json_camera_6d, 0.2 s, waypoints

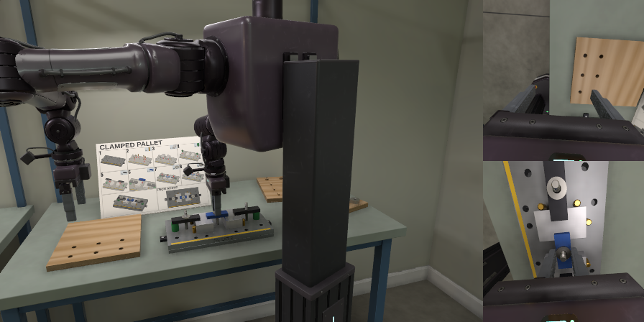R -83 163 1080, 2 96 27, -27 -25 93, 26. L -431 122 841, 2 96 26, -25 -25 94, 102. Base. Camera 525, -2 -96 -27
{"right": {"position": [-0.083, 0.163, 1.080], "rotation": [-0.962, 0.095, -0.258, -0.274, -0.249, 0.929], "gripper": 0.026}, "left": {"position": [-0.431, 0.122, 0.841], "rotation": [-0.969, 0.086, -0.233, -0.247, -0.250, 0.936], "gripper": 0.102}, "base": [0.000, 0.000, 0.000]}

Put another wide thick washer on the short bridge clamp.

{"right": {"position": [-0.083, 0.165, 1.081], "rotation": [-0.965, 0.089, -0.245, -0.260, -0.252, 0.932], "gripper": 0.043}, "left": {"position": [-0.431, 0.121, 0.841], "rotation": [-0.969, 0.084, -0.233, -0.247, -0.250, 0.936], "gripper": 0.102}, "base": [0.000, 0.000, 0.000]}
